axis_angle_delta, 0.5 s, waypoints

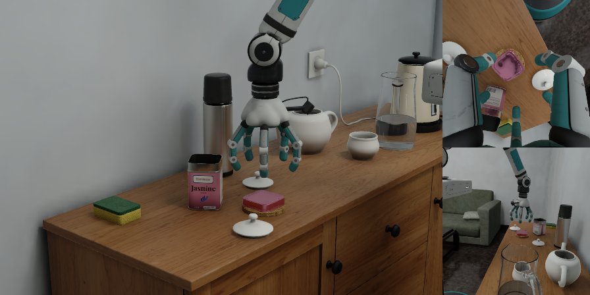R 483 298 121, -1 0 -100, 0 100 0, 113, tips 0 -66 147, 60 -20 147, 37 51 146, -37 51 146, -60 -19 147. Camera -480 1524 621, 64 -72 -29, -75 -66 -1

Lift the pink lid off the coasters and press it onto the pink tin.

position: 1.5 -1.2 -4.9; rotation: 0.08 -1.00 -0.04 0.4; gripper: 11.3; thumb: 0.0 0.2 -0.1; index: 0.2 0.0 0.0; middle: 0.1 0.0 0.0; ring: -0.1 0.0 0.0; little: -0.2 0.0 0.0
